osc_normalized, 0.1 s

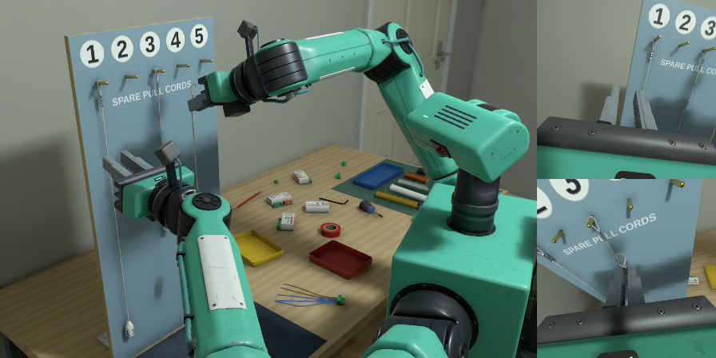R 542 96 1325, 88 -16 -44, -27 -94 -20, 6. L 560 297 1280, 94 -28 18, -28 -96 0, 22. Base. Camera -20 916 1608, 41 -82 -40, -89 -45 0

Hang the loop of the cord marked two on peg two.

[0.040, 0.130, 0.045, -0.080, 0.020, 0.026, 0.89, 0.000, 0.000, 0.000, 0.000, 0.000, 0.000, 0.61, 0.000, 0.000, 0.000]
